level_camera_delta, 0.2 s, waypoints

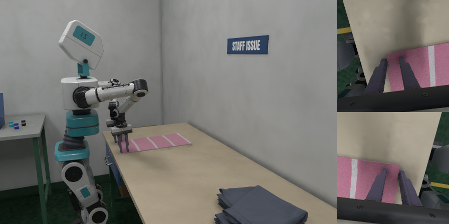R -297 627 1721, 7 100 3, -94 8 -34, 30. L -373 627 1933, 8 100 3, 94 -9 33, 31. Base. Camera 1441, 0 21 98, 100 2 0

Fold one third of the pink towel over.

R506503501501500496495 L505503502501499497495 B500500500
